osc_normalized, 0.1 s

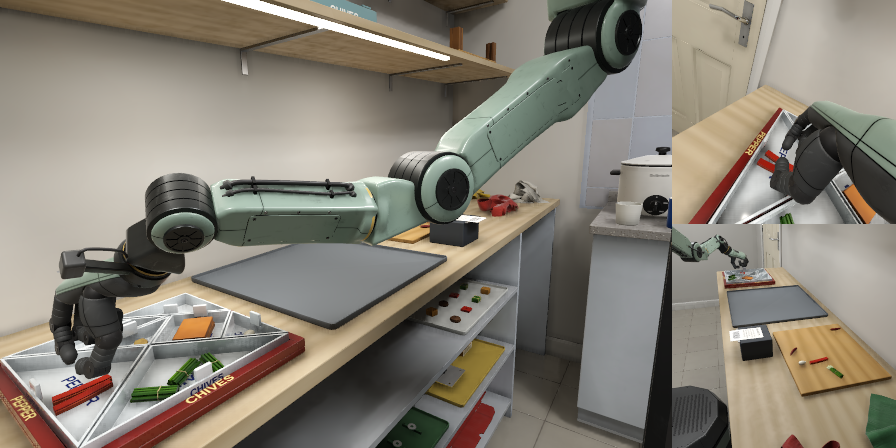R 501 718 60, 12 26 -96, 99 7 14, 7, tips 23 37 129, 25 72 131, 8 53 82, -13 49 73. Base. Camera -56 850 333, 64 -74 -21, -76 -64 -4

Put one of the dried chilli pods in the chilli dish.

[0.017, -0.039, 0.077, 0.000, 0.000, 0.000, 0.82, -0.006, 0.003, 0.000, 0.000, 0.000, 0.000, 0.000, -0.005, 0.008, 0.000, 0.000, 0.000, 0.000, 0.000, 0.000]
